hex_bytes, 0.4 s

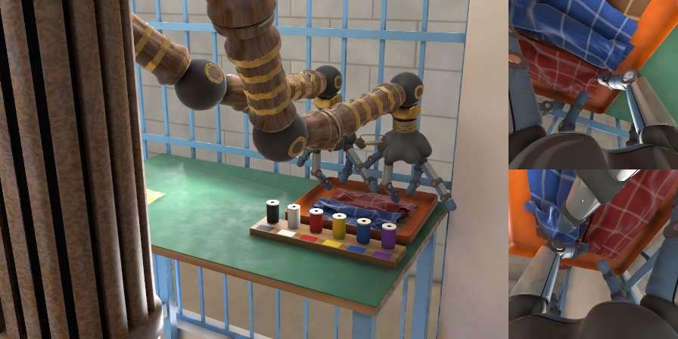R 375 569 1418, 7 99 11, 79 -12 60, 33, tips 0 -26 179, 146 0 157, 0 26 179, -146 0 157. L 212 568 1514, 12 99 5, -80 13 -59, 33, tips 0 26 179, 146 0 158, 0 -27 179, -146 0 157. Base. Camera 618, -1 33 94, 100 2 0

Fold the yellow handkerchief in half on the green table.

81083268C77C832804D3B8008008008008008008008008008008008007FE7C768F88177A7FAD3D800800800800800800800800800800800800800800800
